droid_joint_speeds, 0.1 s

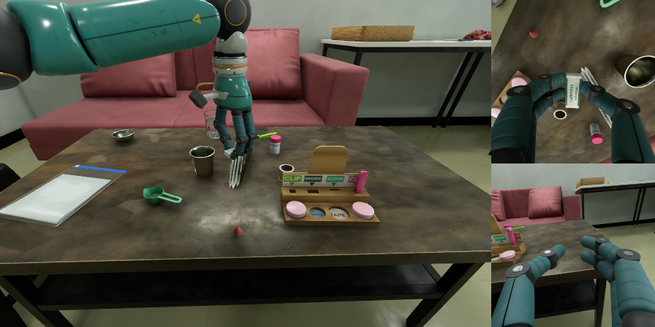R joints 2 42 -8 101 46 29 81, 450 -371 96, 99 16 -1, 16 -99 -3, 21, tips 0 -20 146, 12 18 147, -12 18 146. L joints 81 44 -43 91 -120 99 107, 556 142 132, 0 0 -100, 59 80 0, 17, tips 0 18 145, 12 -17 146, -12 -17 146. Torso joints 278. Base. Head 14 32. Camera 171 20 340, 83 20 -52, 24 -97 0

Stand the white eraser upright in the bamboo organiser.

[0.00, 0.01, 0.00, -0.01, 0.00, 0.02, 0.01, 0.84, 0.000, 0.000, 0.000, 0.000, 0.000, 0.000, 0.000, 0.000, 0.000, 0.01, -0.01, 0.00, 0.01, 0.00, 0.01, 0.01, 0.98, 0.000, 0.000, 0.000, 0.000, 0.000, 0.000, 0.000, 0.000, 0.000, 0.000, -0.015, -0.031, 0.00, 0.00, 0.00]
